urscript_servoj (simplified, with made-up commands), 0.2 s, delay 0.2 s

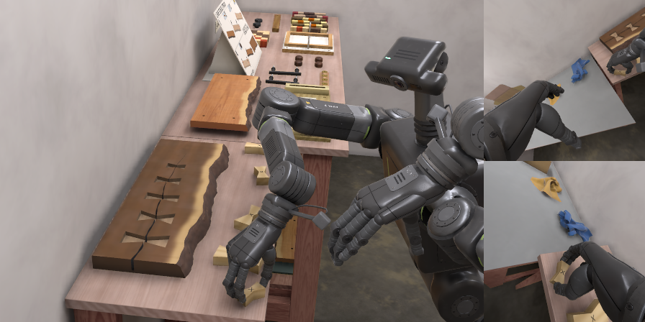R joints 116 -7 -94 89 -110 67 -114, 460 213 27, 0 0 -100, 80 60 0, 44, tips 15 18 124, 23 77 125, 6 77 125, -10 40 63, -21 39 57. L joints 58 113 5 105 116 -97 16, 308 447 290, 0 0 -100, -100 0 0, 96, tips 15 12 123, 21 -106 124, 4 -106 125, -13 -107 122, -28 -104 102. Torso joints 145. Base. Camera 548 1131 779, -6 -89 -46, -100 5 3
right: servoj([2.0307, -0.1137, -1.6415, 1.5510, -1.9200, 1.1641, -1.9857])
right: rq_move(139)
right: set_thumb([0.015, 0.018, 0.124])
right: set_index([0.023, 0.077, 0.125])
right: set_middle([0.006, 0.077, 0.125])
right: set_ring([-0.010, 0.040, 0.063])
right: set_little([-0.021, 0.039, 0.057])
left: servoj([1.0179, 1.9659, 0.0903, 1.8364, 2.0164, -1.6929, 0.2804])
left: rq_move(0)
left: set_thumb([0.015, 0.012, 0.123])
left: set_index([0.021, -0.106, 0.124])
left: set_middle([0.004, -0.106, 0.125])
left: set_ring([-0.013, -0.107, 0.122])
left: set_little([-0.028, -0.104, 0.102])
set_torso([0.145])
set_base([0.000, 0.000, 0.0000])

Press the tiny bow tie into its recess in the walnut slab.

right: servoj([2.0582, -0.1071, -1.6137, 1.5419, -1.8829, 1.1834, -2.0122])
right: rq_move(179)
right: set_thumb([0.020, 0.062, 0.107])
right: set_index([0.022, 0.053, 0.119])
right: set_middle([0.005, 0.054, 0.117])
right: set_ring([-0.010, 0.040, 0.058])
right: set_little([-0.020, 0.039, 0.054])
set_base([0.000, 0.000, -0.0003])
